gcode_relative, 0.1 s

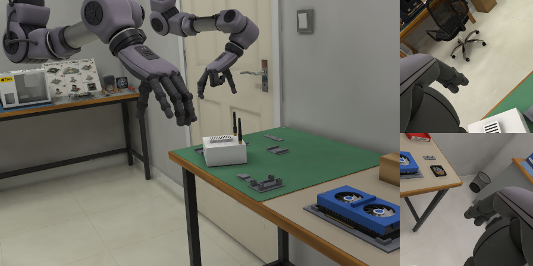R 400 -300 303, 0 0 -100, 100 0 0, 96, tips 15 -12 123, 26 105 124, 5 106 125, -16 106 122, -40 102 103. L 175 294 232, 0 1 -100, 65 76 0, 96, tips 15 12 123, 26 -106 124, 5 -106 125, -11 -40 66, -27 -37 59. Base. Camera 885 -922 475, -53 81 -26, 85 53 -7

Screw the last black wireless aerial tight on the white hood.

M2
